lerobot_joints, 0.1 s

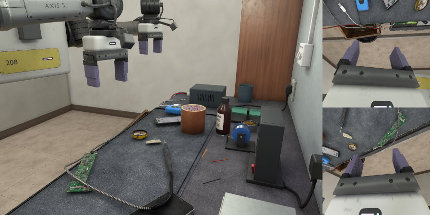R joints 94 18 -85 98 95 -96 83, 488 -9 1001, 0 0 -100, -5 -100 0, 76. L joints 110 86 -90 136 106 -103 53, 312 376 1037, -2 0 -100, 2 -100 0, 79. Torso joints 252. Base. Camera 959 -408 1117, -58 76 -30, 80 60 -1
{"right_j1.pos": 94.4, "right_j2.pos": 18.3, "right_j3.pos": -85.1, "right_j4.pos": 98.3, "right_j5.pos": 95.1, "right_j6.pos": -95.6, "right_j7.pos": 83.2, "right_grip.pos": 81, "left_j1.pos": 110.1, "left_j2.pos": 85.6, "left_j3.pos": -90.1, "left_j4.pos": 135.6, "left_j5.pos": 106.4, "left_j6.pos": -103.2, "left_j7.pos": 53.0, "left_grip.pos": 84, "t1.pos": 251.5, "forward.pos": 0.0, "left.pos": 0.0, "turn_left.pos": 0.0}

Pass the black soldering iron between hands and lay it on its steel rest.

{"right_j1.pos": 92.7, "right_j2.pos": 16.0, "right_j3.pos": -86.5, "right_j4.pos": 93.5, "right_j5.pos": 92.9, "right_j6.pos": -94.1, "right_j7.pos": 87.0, "right_grip.pos": 38, "left_j1.pos": 109.7, "left_j2.pos": 84.5, "left_j3.pos": -90.3, "left_j4.pos": 134.7, "left_j5.pos": 107.5, "left_j6.pos": -103.7, "left_j7.pos": 56.0, "left_grip.pos": 41, "t1.pos": 251.5, "forward.pos": 0.0, "left.pos": 0.0, "turn_left.pos": 0.0}
